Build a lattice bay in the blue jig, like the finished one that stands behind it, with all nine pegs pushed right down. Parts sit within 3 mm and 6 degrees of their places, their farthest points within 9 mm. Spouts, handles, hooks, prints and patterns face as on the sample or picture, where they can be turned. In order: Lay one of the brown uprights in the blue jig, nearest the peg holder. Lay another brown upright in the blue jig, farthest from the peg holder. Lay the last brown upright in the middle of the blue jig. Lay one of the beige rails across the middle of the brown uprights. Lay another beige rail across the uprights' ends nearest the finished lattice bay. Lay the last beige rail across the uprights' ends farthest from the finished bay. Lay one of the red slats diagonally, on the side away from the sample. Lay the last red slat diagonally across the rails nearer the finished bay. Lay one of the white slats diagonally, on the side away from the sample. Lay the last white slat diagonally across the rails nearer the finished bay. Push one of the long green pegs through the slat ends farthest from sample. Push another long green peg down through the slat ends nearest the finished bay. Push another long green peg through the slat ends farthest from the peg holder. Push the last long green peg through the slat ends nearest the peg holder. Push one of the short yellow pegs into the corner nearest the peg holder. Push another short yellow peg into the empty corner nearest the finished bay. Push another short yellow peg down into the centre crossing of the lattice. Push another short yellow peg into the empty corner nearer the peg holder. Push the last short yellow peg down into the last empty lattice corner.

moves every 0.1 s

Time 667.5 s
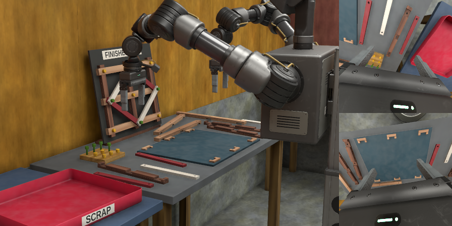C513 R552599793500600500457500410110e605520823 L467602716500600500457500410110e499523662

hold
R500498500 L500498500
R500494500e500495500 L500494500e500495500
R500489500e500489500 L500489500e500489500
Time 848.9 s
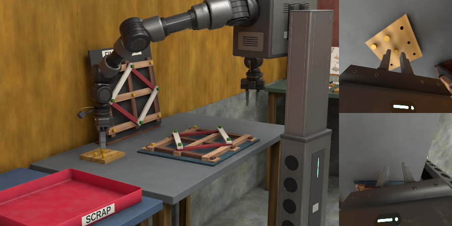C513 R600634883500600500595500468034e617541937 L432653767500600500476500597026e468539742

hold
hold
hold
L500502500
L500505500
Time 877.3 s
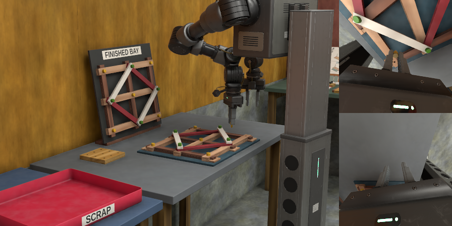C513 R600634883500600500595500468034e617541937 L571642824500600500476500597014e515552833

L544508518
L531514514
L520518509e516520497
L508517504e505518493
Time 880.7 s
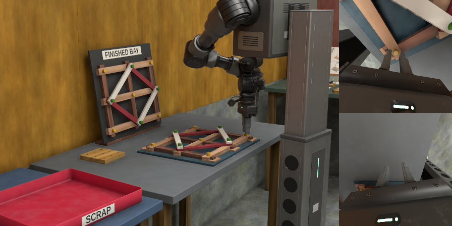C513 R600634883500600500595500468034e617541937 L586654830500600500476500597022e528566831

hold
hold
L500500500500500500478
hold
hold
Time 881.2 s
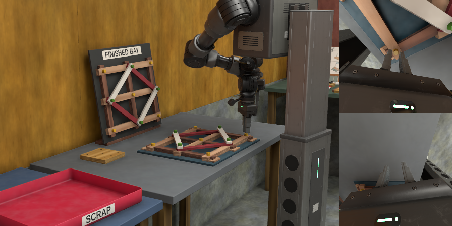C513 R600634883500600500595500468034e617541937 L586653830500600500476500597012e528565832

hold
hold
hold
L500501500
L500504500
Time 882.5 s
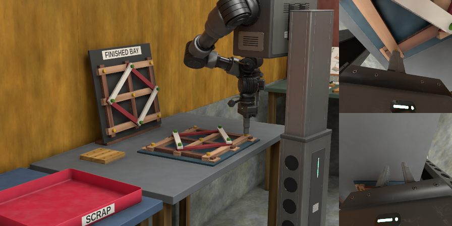C513 R600634883500600500595500468034e617542937 L586654830500600500476500597000e528566831

L497479499e497483510
L493470499500500500526e495468517
L486464497e489460517
L480460496e485452516
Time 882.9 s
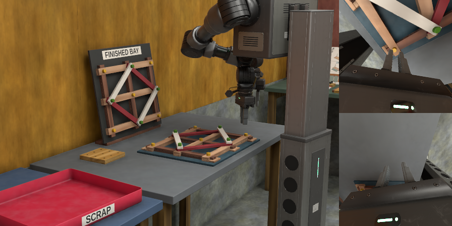C513 R600634883500600500595500468034e617542937 L582641829500600500476500597023e526555836

L477461495e482454511
L478466495e482462505
L482473496e486467503
L486479497e491467504
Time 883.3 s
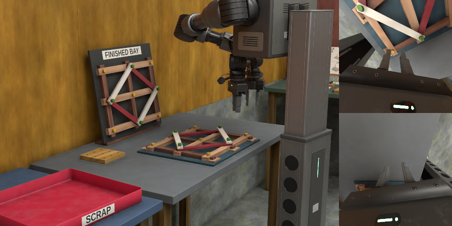C513 R600634883500600500595500468034e617542937 L573628827500600500476500597026e519538840

L491485498e494475503
L494491499e495485501
Le498496500
L498499500
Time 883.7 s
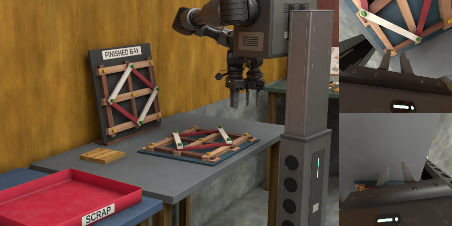C513 R600634883500600500595500468034e617542937 L571625827500600500476500597026e517531840

hold
hold
hold
hold
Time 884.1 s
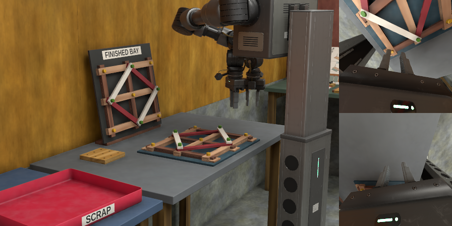C513 R600634883500600500595500468034e617542937 L571625827500600500476500597026e517531840

hold
hold
hold
hold
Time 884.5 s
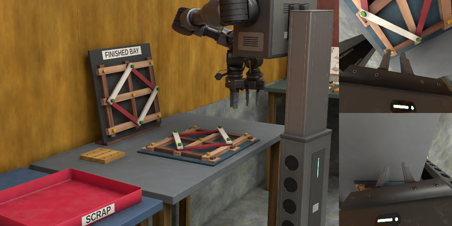C513 R600634883500600500595500468034e617542937 L571625827500600500476500597026e517531840

done
